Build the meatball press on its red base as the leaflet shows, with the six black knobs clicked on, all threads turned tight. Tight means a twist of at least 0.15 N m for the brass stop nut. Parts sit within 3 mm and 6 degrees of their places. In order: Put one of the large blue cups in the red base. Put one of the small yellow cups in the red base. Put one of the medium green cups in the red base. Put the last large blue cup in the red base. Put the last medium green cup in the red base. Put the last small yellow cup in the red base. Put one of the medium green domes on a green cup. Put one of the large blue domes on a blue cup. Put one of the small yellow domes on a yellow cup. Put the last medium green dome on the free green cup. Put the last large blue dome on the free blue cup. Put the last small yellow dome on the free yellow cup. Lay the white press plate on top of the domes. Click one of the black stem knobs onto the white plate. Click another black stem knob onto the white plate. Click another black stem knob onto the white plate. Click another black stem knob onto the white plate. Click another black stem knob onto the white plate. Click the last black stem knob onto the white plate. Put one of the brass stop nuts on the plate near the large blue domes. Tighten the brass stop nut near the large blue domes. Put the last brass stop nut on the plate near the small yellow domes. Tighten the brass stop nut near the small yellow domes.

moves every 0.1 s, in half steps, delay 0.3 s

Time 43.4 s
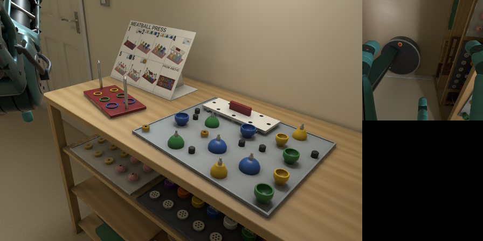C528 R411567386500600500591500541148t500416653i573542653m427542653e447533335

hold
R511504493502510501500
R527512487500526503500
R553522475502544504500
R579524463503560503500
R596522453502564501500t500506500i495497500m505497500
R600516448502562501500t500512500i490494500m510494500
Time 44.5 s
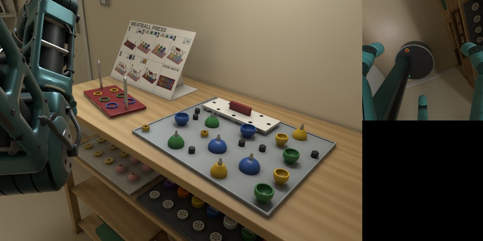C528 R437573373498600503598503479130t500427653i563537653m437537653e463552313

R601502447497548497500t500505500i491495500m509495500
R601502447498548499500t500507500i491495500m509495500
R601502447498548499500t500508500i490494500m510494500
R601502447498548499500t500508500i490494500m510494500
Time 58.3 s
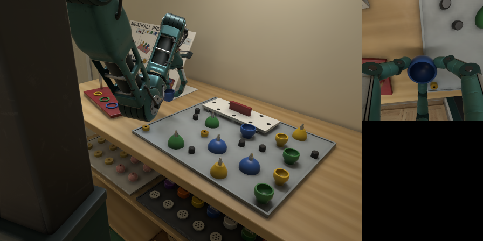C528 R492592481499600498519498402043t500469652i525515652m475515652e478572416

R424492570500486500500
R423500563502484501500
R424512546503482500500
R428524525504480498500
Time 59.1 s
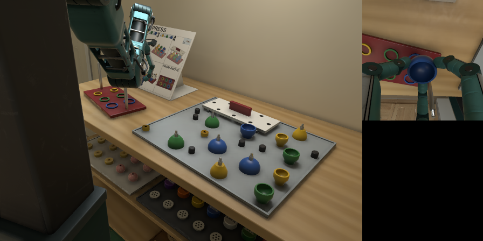C528 R461593505500600497542497409043t500469652i525515652m475515652e466563430

R497524492
hold
hold
hold
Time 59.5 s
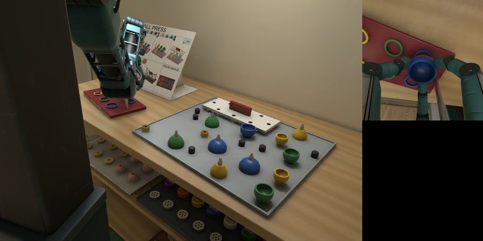C528 R456602501500600500550500413043t500469652i525515652m475515652e464568424

R501506498
R501510498
R500514497
R500512497
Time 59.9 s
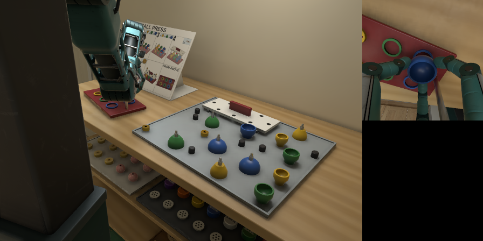C528 R456603501500600500549500413043t500469652i525515652m475515652e464568424

R500512497
R500510500
R500510500
R500508500
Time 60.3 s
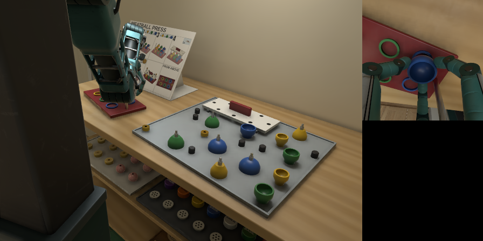C528 R456606501500600500549500413043t500469652i525515652m475515652e464569423

R500510500
R500510500i482491493m518491493
hold
hold
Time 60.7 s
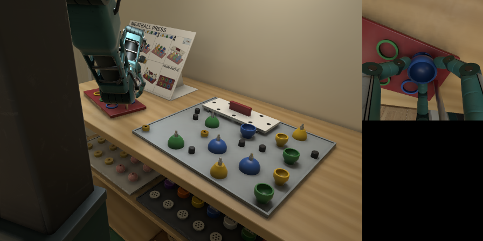C528 R456608501500600500549500413043t500469652i525515652m475515652e464570422

Rt500509497i486493495m513493495
Rt500503499i495498499m505498499
Rt500499500i501500500m499500500
Rt500499500
Rt500498500i501501500m499501500
Rt500498500i502501500m498501500
Rt500495500i506504500m494504500
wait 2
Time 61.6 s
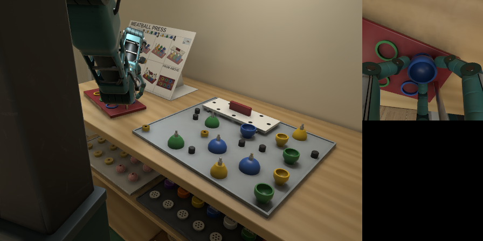C528 R456608501500600500549500413048t500466652i528516653m472516653e464570422

hold
R500496500
R500476500
R503454503
R508440512500508500500
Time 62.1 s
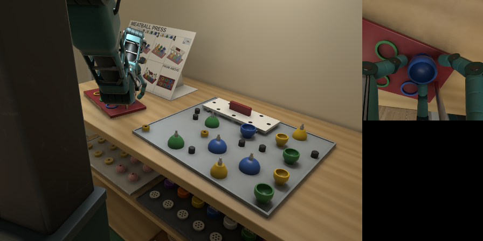C528 R456608501500600500549500413060t500462652i533519653m467519653e464570422

R519440521497518500500t500502501i497498500m503498500
R538452527497528500500t500504501i495497500m505497500
R556468524497534500500t500505500
R575482501500532500500t500506500i495497500m505497500
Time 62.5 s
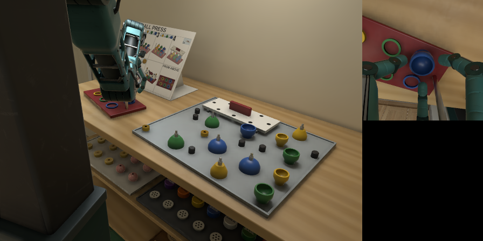C528 R457599502500600500546500411060t500462652i533519653m467519653e465566427

R590488477503530500500t500505498i495497498m505497498
R597496457503524500500t500502500i498499500m502499500
R598498447504520501500
R595500442504518501500
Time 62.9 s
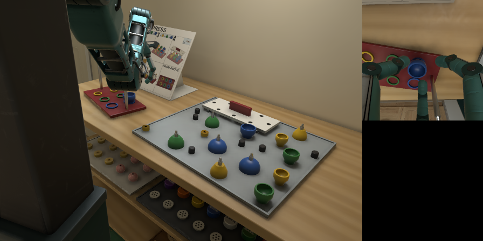C528 R470593505499600500525500403046t500469653i527516653m473516653e470564428

R595502442503516500500
R592504442501516498500
R593504440501518498500
R593504440503518500500
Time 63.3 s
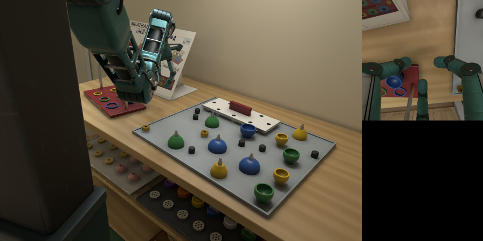C528 R491592494499600503510503401044t500470653i526515653m474515653e479570419

R593506440503518500500
R593506440503518500500
R592504439501518498500
R592504439501518498500
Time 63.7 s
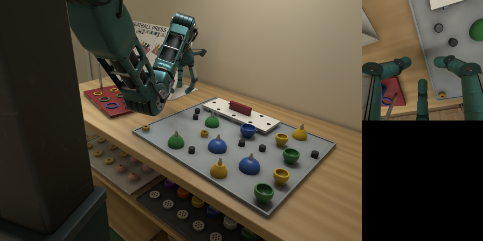C528 R510593481499600506497505400044t500470653i526515653m474515653e486573411

R590504441501518498500
R592506439503518497500
R592506439504518498500
R590506438503516500500
